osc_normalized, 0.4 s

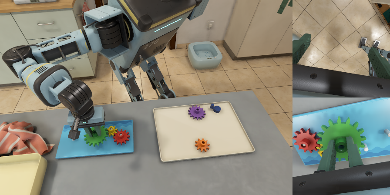R 312 -508 83, 2 2 -100, -55 -83 -2, 21. L 442 562 264, 0 0 -100, 0 -100 0, 110. Base. Camera 711 -571 673, -52 41 -75, 65 76 -3

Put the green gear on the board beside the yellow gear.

[-0.006, 0.000, -0.091, -0.001, 0.000, -0.014, 0.99, 0.000, 0.000, 0.000, 0.000, 0.000, 0.000, -1.00, 0.000, 0.000, 0.000]
